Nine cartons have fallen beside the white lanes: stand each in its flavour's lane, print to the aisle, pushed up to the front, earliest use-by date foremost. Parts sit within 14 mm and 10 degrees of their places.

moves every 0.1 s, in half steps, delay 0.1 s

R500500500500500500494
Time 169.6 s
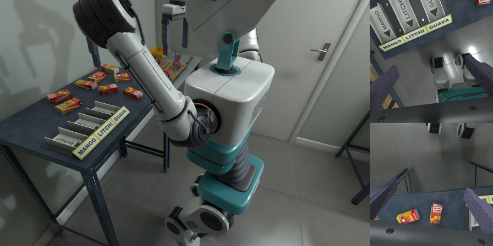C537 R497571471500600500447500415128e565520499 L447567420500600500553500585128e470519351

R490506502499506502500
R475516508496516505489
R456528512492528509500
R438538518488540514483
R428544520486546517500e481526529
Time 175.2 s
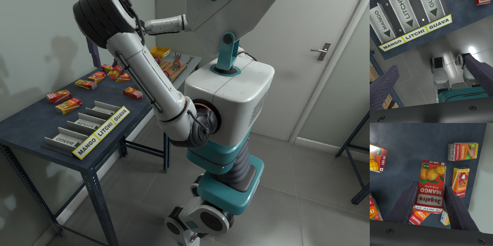C537 R419615513452586519417448522049e526548503 L447567420500600500553500585128e470519351

R523472525545476475500e486486473
R525474526543478471500e484496476
R525478526543478468500
R523484525541478467500
R523496525538480464500e477510478
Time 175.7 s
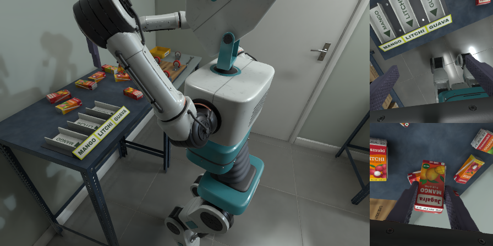C537 R426608520468583546405472484049e522546495 L447567420500600500553500585128e470519351

R523508522533482465500e476520485
R516522516522488477500e484520494
R509526508513494488500e489522504
R506518502505498494500
R502506501
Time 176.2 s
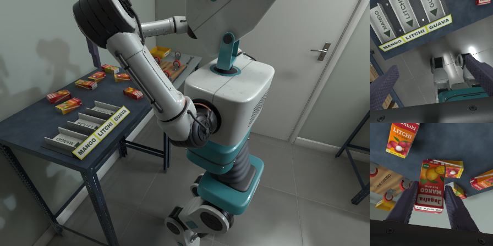C537 R431612524480576561405500469049e518551494 L447567420500600500553500585128e470519351

hold
hold
B500500501
B503500507
B509500519
R497500497 B515500532
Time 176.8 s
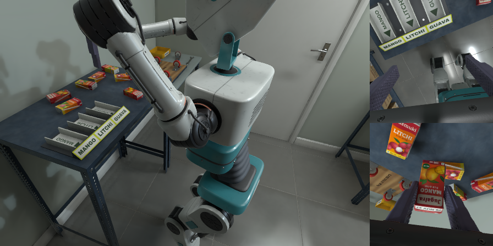C537 R428612523479576561405500468049e514551494 L447567419500600500552500585128e470519350

L496502499 B520501545
B524502555
R498498496 L500500497 B528502563
L500500497 B530502569
B531502572
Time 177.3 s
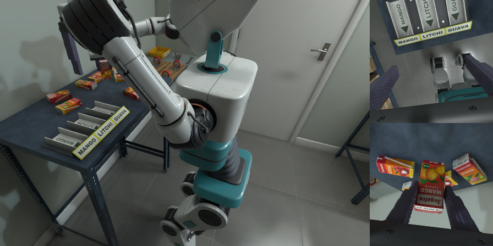C537 R394613500468577556414500450049e481551488 L433567402500600500534500594128e470519338

B531502572
B531502570
B529502565
B526501558
R502498501 B521501549
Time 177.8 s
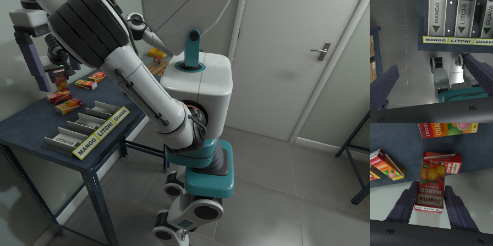C537 R357613460454577545430500429049e446551472 L420567376500600500507500600128e473519325

B516501538
B511500525
R500498503 B505500512
R500498506 L500498506 B496500507
B484500512
